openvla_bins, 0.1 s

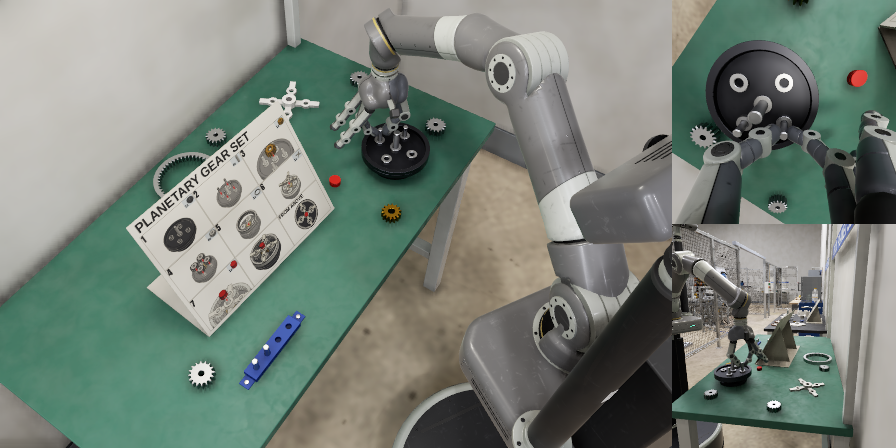R 108 -231 1522, 1 58 82, -98 14 -10, 6, tips 0 -16 176, 30 107 171, 0 13 178, -30 107 171. Base. Camera 1199, -1 -58 -82

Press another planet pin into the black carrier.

128 129 129 128 128 128 0 128 128 128 128 127 128 128 128 128 128 127 128 128 128 128
